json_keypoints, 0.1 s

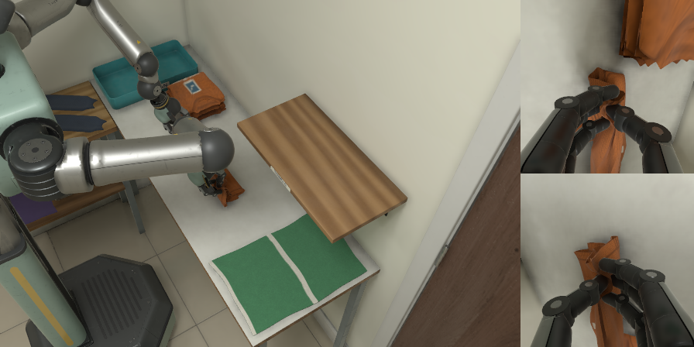R 507 -120 833, 37 -3 -93, -93 6 -37, 0, tips 0 -8 144, 23 0 144, 0 10 148, -23 -2 145. L 529 181 828, 36 1 -93, 93 -6 36, 2, tips 0 7 144, 23 4 144, 0 -13 147, -23 -2 145. Base. Camera 105 -1028 2130, 33 53 -78, 85 -52 1
{"right": {"points": [462.4, -115.8, 944.2, 515.9, -120.3, 836.4, 497.3, -119.0, 829.0], "thumb": [0.0, -7.7, 144.3], "index": [23.0, -0.2, 144.2], "middle": [0.0, 10.1, 147.5], "ring": [-23.0, -1.6, 144.9]}, "left": {"points": [485.7, 180.5, 940.5, 539.1, 180.4, 832.4, 518.2, 181.8, 824.5], "thumb": [0.0, 7.2, 144.4], "index": [23.0, 4.2, 144.1], "middle": [0.0, -12.9, 146.7], "ring": [-23.0, -2.1, 145.1]}, "base": [0.0, 0.0, 0.000]}

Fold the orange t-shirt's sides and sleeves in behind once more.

{"right": {"points": [455.9, -115.8, 934.1, 510.6, -119.5, 826.9, 492.1, -118.5, 819.3], "thumb": [0.0, 1.4, 139.2], "index": [23.0, -0.6, 144.0], "middle": [0.0, 0.8, 144.0], "ring": [-23.0, -4.0, 143.7]}, "left": {"points": [474.8, 181.1, 930.8, 529.2, 181.2, 823.3, 510.7, 182.1, 815.8], "thumb": [0.0, -1.5, 140.2], "index": [23.0, 4.7, 143.8], "middle": [0.0, -6.0, 144.4], "ring": [-23.0, 0.6, 143.9]}}
